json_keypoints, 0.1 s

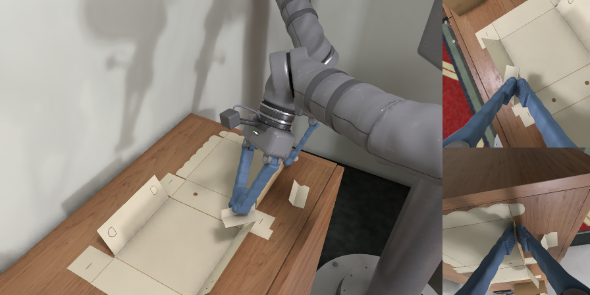R 423 -81 822, 32 35 -88, -74 68 0, 0. L 585 112 905, 40 30 -87, 19 -95 -24, 0. Camera 712 566 1426, -15 -76 -63, -98 20 0
{"right": {"points": [385.0, -123.0, 927.9, 430.3, -88.2, 821.9, 415.6, -74.7, 821.9]}, "left": {"points": [537.3, 75.9, 1008.6, 587.3, 102.2, 902.3, 583.4, 121.2, 907.1]}}

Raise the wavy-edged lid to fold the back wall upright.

{"right": {"points": [379.7, -148.5, 927.9, 425.2, -113.8, 821.9, 410.2, -100.0, 821.9]}, "left": {"points": [512.4, 73.3, 1004.3, 558.9, 103.0, 897.3, 553.9, 121.7, 902.2]}}
